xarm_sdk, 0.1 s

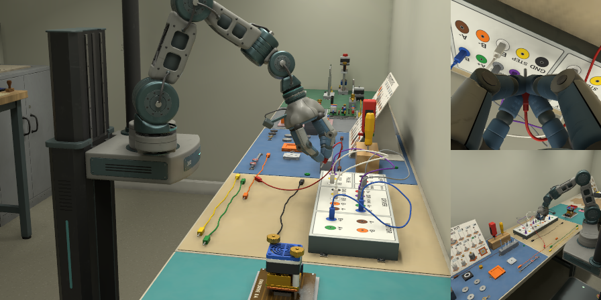R 551 -58 141, 45 -12 -89, 38 92 7, 7, tips 0 -9 156, 9 0 157, 0 17 155, -18 0 155. Base. Camera 617 -1551 525, -21 95 -24, 98 22 1
arm.set_servo_cartesian([550.7, -57.7, 141.0, 175.3, 27.2, 155.1])
arm.set_gripper_position(35)
arm.move_thumb(0.0, -8.5, 156.2)
arm.move_index(8.6, 0.0, 156.9)
arm.move_middle(0.0, 17.1, 155.3)
arm.move_ring(-17.6, 0.0, 155.1)
base.move(0.0, 0.0, 0.0)

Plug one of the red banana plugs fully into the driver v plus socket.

arm.set_servo_cartesian([587.8, -51.5, 141.6, 166.9, 27.3, 145.3])
arm.set_gripper_position(0)
arm.move_thumb(0.0, 8.3, 145.8)
arm.move_index(-19.4, 0.0, 136.9)
arm.move_middle(0.0, -6.9, 140.2)
arm.move_ring(5.5, 0.0, 141.1)
